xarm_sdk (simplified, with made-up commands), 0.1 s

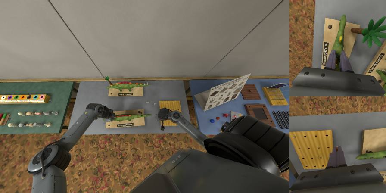R 236 -212 126, 0 0 -100, 42 91 0, 3. L 478 128 131, 0 0 -100, 87 -49 0, 17. Base. Camera 206 -31 996, 30 -20 -93, -56 -83 0
right.set_servo_cartesian([236.2, -211.5, 125.6, -179.8, -0.1, 154.9])
right.set_gripper_position(30)
left.set_servo_cartesian([478.5, 127.9, 130.7, -179.8, -0.2, 60.4])
left.set_gripper_position(157)
base.move(0.0, 0.0, 0.0)

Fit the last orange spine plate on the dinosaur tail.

right.set_servo_cartesian([249.9, -196.6, 134.6, -179.8, -0.1, 145.9])
right.set_gripper_position(4)
left.set_servo_cartesian([478.6, 128.3, 130.8, -179.9, -0.2, 60.4])
